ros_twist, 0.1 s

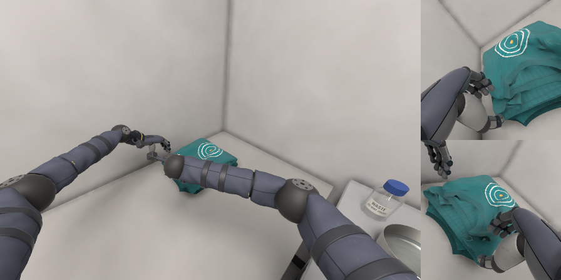R 593 174 942, 18 14 -97, 96 -22 14, 47, tips 15 16 125, 21 78 126, 4 77 125, -13 78 122, -28 80 109. L 718 336 942, 14 -16 -98, -81 55 -21, 47, tips 15 -16 124, 21 -78 125, 4 -78 126, -13 -78 122, -27 -80 110. Base. Head 8 32. Camera 139 13 1412, 84 12 -53, 14 -99 0

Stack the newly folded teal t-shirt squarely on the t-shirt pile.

right_twist: {linear: {x: -0.021, y: 0.000, z: 0.028}, angular: {x: -0.01, y: 0.07, z: 0.15}}
right_gripper: {position: 0.047}
right_thumb: {thumb_x: 0.000, thumb_y: 0.000, thumb_z: 0.000}
right_index: {index_x: 0.000, index_y: 0.000, index_z: 0.000}
right_middle: {middle_x: 0.000, middle_y: 0.000, middle_z: 0.000}
right_ring: {ring_x: 0.000, ring_y: 0.000, ring_z: 0.000}
right_little: {little_x: 0.000, little_y: 0.000, little_z: 0.000}
left_twist: {linear: {x: -0.017, y: 0.005, z: 0.029}, angular: {x: 0.08, y: 0.04, z: 0.09}}
left_gripper: {position: 0.047}
left_thumb: {thumb_x: 0.000, thumb_y: 0.000, thumb_z: 0.000}
left_index: {index_x: 0.000, index_y: 0.000, index_z: 0.000}
left_middle: {middle_x: 0.000, middle_y: 0.000, middle_z: 0.000}
left_ring: {ring_x: 0.000, ring_y: 0.000, ring_z: 0.000}
left_little: {little_x: 0.000, little_y: 0.000, little_z: 0.000}
cmd_vel: {linear: {x: 0.000, y: 0.000}, angular: {z: 0.00}}
head: {pan: 0.00, tilt: 0.00}
